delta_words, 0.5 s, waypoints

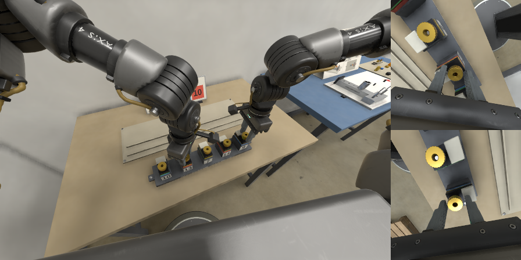R 202 412 317, 0 100 0, -26 0 97, 37. L -35 411 218, 0 100 0, -38 0 -92, 37. Base. Head -10 50. Camera 1362, 0 77 64, 100 0 0

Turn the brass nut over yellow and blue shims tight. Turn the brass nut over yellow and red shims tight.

R up 1 ccw 64 L right 0 ccw 64 B500500500 E499500
